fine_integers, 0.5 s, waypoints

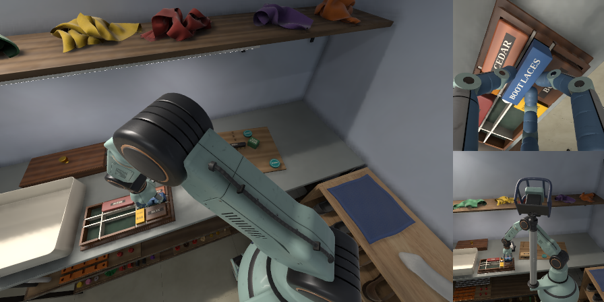R 381 402 87, 7 1 -100, -100 1 -7, 22, tips 0 -25 146, 12 11 144, -12 11 143. Base. Head -19 53. Camera 38 186 765, 57 -19 -80, -32 -95 0
38143,40234,8689,-21716,21862,-654,2196,0,-2489,14593,1172,1102,14352,-1165,1092,14313,0,0,0,-3229,9209

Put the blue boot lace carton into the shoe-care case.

38142,40215,7742,-21584,21804,-547,684,0,-1540,14263,908,498,14125,-897,395,14060,0,3,0,-3226,9207
